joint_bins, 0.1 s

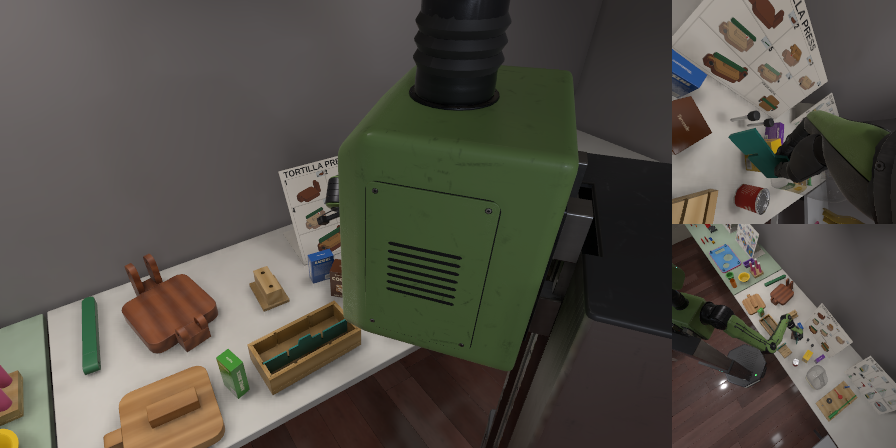R joints -10 43 86 -94 61, 262 -557 955, -56 -12 -82, 29 -96 -5, 0, tips 15 39 125, 24 53 126, 6 55 124, -10 41 61. Torso joints 920. Base. Camera 6 350 1668, 32 -74 -59, -93 -37 -3

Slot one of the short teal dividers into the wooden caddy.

127 128 128 128 128 0 128 128 128 128 128 128 128 128 128 128 128 128 128 117 128 136
